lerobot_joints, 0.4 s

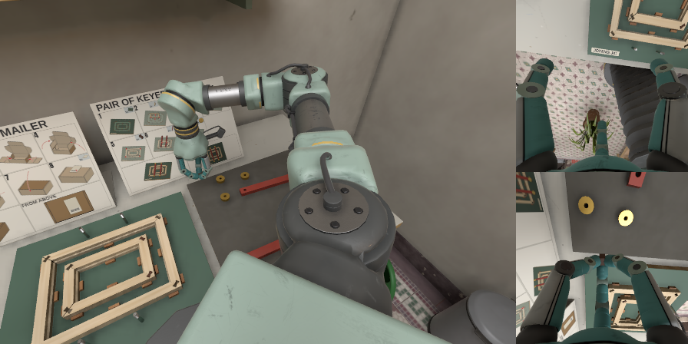R joints 79 74 -87 101 -126 101 58, 432 -467 112, 0 -1 -100, -45 89 -1, 2, tips 0 -10 146, 9 6 147, -6 4 146. L joints 108 27 -94 108 -108 109 -45, 444 85 279, 0 0 -100, 0 -100 0, 142, tips 0 82 147, 71 -41 147, -71 -41 147. Torso joints 440. Base. Head -65 44. Camera 60 -77 619, 30 -65 -70, -91 -42 0
{"right_j1.pos": 79.3, "right_j2.pos": 73.9, "right_j3.pos": -86.6, "right_j4.pos": 100.6, "right_j5.pos": -126.4, "right_j6.pos": 101.4, "right_j7.pos": 58.4, "right_grip.pos": 2, "right_thumb_x.pos": 0.0, "right_thumb_y.pos": -9.7, "right_thumb_z.pos": 146.1, "right_index_x.pos": 8.8, "right_index_y.pos": 5.7, "right_index_z.pos": 146.6, "right_middle_x.pos": -6.0, "right_middle_y.pos": 4.0, "right_middle_z.pos": 146.0, "left_j1.pos": 108.4, "left_j2.pos": 27.0, "left_j3.pos": -93.7, "left_j4.pos": 107.6, "left_j5.pos": -108.1, "left_j6.pos": 108.9, "left_j7.pos": -45.0, "left_grip.pos": 100, "left_thumb_x.pos": 0.0, "left_thumb_y.pos": 82.0, "left_thumb_z.pos": 146.6, "left_index_x.pos": 71.1, "left_index_y.pos": -41.0, "left_index_z.pos": 146.5, "left_middle_x.pos": -71.1, "left_middle_y.pos": -41.0, "left_middle_z.pos": 146.5, "t1.pos": 440.2, "forward.pos": 0.0, "left.pos": 0.0, "turn_left.pos": 0.0, "pan.pos": -65.4, "tilt.pos": 44.2}

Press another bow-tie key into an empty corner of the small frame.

{"right_j1.pos": 81.5, "right_j2.pos": 59.4, "right_j3.pos": -88.2, "right_j4.pos": 102.1, "right_j5.pos": -129.3, "right_j6.pos": 104.1, "right_j7.pos": 60.1, "right_grip.pos": 0, "right_thumb_x.pos": 0.0, "right_thumb_y.pos": -3.5, "right_thumb_z.pos": 143.2, "right_index_x.pos": 1.3, "right_index_y.pos": -1.2, "right_index_z.pos": 142.0, "right_middle_x.pos": -0.8, "right_middle_y.pos": 1.0, "right_middle_z.pos": 143.3, "left_j1.pos": 108.4, "left_j2.pos": 27.0, "left_j3.pos": -93.7, "left_j4.pos": 107.6, "left_j5.pos": -108.1, "left_j6.pos": 108.9, "left_j7.pos": -44.9, "left_grip.pos": 100, "left_thumb_x.pos": 0.0, "left_thumb_y.pos": 82.0, "left_thumb_z.pos": 146.6, "left_index_x.pos": 71.1, "left_index_y.pos": -41.0, "left_index_z.pos": 146.5, "left_middle_x.pos": -71.1, "left_middle_y.pos": -41.0, "left_middle_z.pos": 146.5, "t1.pos": 440.6, "forward.pos": 0.0, "left.pos": 0.0, "turn_left.pos": 0.0, "pan.pos": -65.4, "tilt.pos": 44.2}
